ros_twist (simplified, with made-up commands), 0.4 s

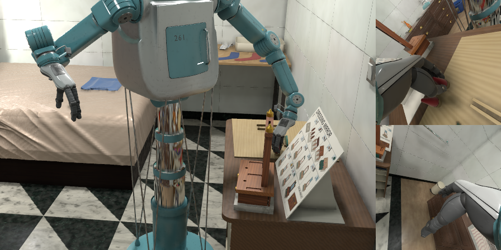R 189 -541 395, -1 1 -100, 100 -1 -1, 96, tips 15 -12 123, 21 106 124, 4 106 125. L 306 361 39, 0 0 -100, -25 97 0, 13, tips 14 -31 124, 24 -60 126, 6 -59 125. Base. Camera 1310 -1065 832, -69 62 -38, 66 75 1

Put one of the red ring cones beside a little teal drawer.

right_twist: {linear: {x: 0.000, y: 0.000, z: 0.000}, angular: {x: 0.00, y: 0.00, z: 0.00}}
right_gripper: {position: 0.096}
right_thumb: {thumb_x: 0.000, thumb_y: 0.000, thumb_z: 0.000}
right_index: {index_x: 0.000, index_y: 0.000, index_z: 0.000}
right_middle: {middle_x: 0.000, middle_y: 0.000, middle_z: 0.000}
left_twist: {linear: {x: -0.014, y: 0.003, z: 0.156}, angular: {x: 0.03, y: 0.00, z: -0.16}}
left_gripper: {position: 0.000}
left_thumb: {thumb_x: 0.000, thumb_y: 0.000, thumb_z: 0.000}
left_index: {index_x: 0.000, index_y: 0.000, index_z: 0.000}
left_middle: {middle_x: 0.000, middle_y: 0.000, middle_z: 0.000}
cmd_vel: {linear: {x: 0.000, y: 0.000}, angular: {z: 0.000}}
